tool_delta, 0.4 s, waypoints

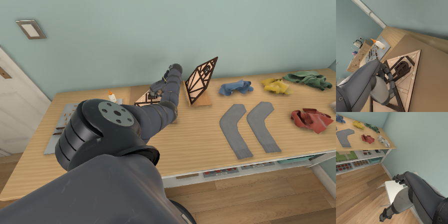R 505 245 -317, 0 100 0, 82 0 58, 96, tips 15 -12 123, 21 106 124, 4 106 125, -13 107 122, -28 104 102. L -75 613 633, -7 98 -18, 100 8 1, 0, tips 18 -35 106, 19 -55 108, 7 -44 69, -10 -41 61, -22 -40 55. Base. Head 55 50. Camera 653, 0 77 64, 100 0 0

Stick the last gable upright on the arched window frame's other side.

R500500500 L506503514495497490500t500499499i500502499m500500500r500500500l500501500 B500500500 E499500
